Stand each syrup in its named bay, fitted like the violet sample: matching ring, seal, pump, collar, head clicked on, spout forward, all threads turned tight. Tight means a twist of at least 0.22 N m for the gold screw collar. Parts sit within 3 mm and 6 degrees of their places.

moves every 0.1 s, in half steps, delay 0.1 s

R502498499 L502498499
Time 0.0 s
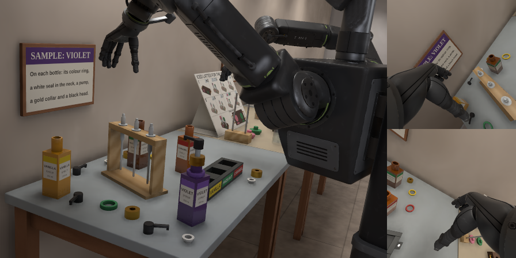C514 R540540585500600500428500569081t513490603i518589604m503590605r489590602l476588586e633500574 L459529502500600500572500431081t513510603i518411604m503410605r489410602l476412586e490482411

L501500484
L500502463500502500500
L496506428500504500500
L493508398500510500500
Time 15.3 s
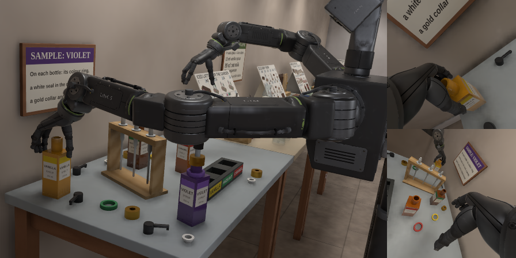C514 R511544584500600500407500465081t513490603i518589604m503590605r489590602l476588586e604507612 L421586490500600500593500464066t513500605i518421605m503421605r490420602l476420590e503544437

Lt500488500i500512500m500512500r500512500l500508501
Lt500496500i500506500m500505500r500505500l500505500
Lt499500500i500501500m500500499r500502500l500505500
Lt500490499i500505500m500501499
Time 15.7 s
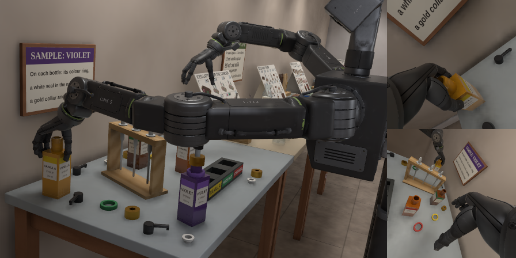C514 R511544584500600500407500464081t513490603i518589604m503590605r489590602l476588586e604507612 L421588490500600500593500464047t513492605i518432605m503432606r490432602l477431592e503544436

Lt501480497i500509499m500504499l500503500
Lt502475495i500513498m500506499r500503500
L503490501t502476496m500507499
L503472501t502475495i499515498m500509499l500502500
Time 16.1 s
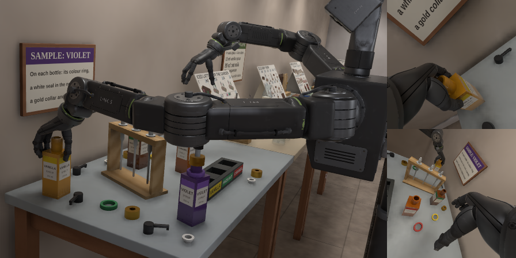C514 R511544584500600500407500464081t513490603i518589604m503590605r489590602l476588586e604507612 L421588490500600500593500464045t513489604i518432605m503432605r489431602l477435592e503544436

L503446501
L504414499500502500500m500508499r500504499
L504394501500508500500t501475495
L504380501500514500500
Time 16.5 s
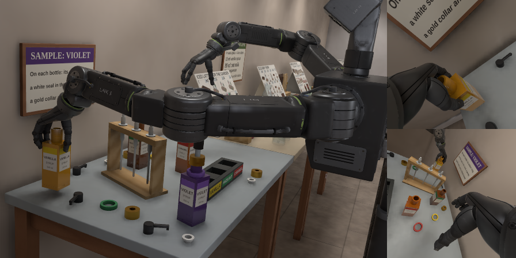C514 R510544584500600500407500464081t513490603i518589604m503590605r489590602l476588586e604507612 L421580490500600500593500463045t514490605i517433605m503433605r489433602l477437592e503542436

L504376501500522500500
L504376501500528500500
L509378501500534500500
L516380503501536502500
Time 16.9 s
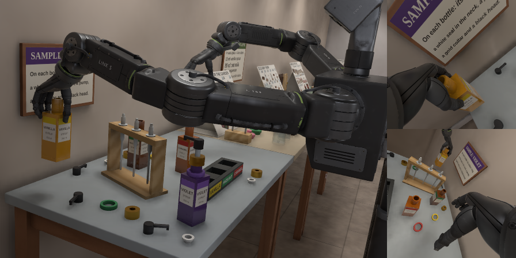C514 R511544584500600500407500465081t513490603i518589604m503590605r489590602l476588586e604507612 L421560490501600500587499452045t514490605i517433605m503433605r489433602l477437592e503534439

L530384506501538502500e506440528
L551394511499538503500e510440503
L572410517498538501500t499475495e517446477
L590430521500538500500e521454452
